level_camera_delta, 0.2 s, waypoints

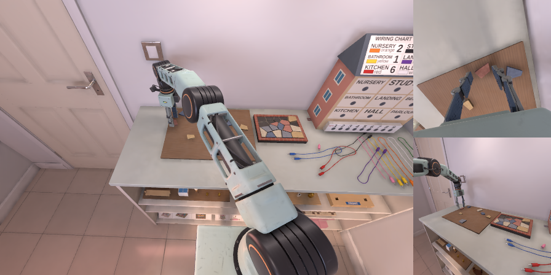R -177 660 653, 1 100 -1, 17 1 99, 57. Base. Camera 707, 0 78 62, 100 0 0

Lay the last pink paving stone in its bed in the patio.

R499513501500500500500 B500499500
